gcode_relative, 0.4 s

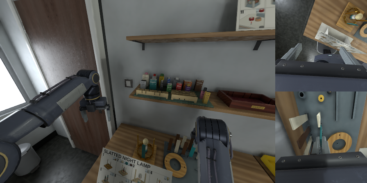R 510 -464 929, 0 0 -100, -93 37 0, 4. L 457 185 1260, 0 0 -100, 0 -100 0, 110. Base. Camera 66 -6 1592, 91 -5 -41, -5 -100 0

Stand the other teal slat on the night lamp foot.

T1 G91 G1 X-5.6 Y6.7 Z32.4 A0.0 B0.0 C0.0 S0.0
T2 G91 G1 X0.3 Y-0.3 Z-0.1
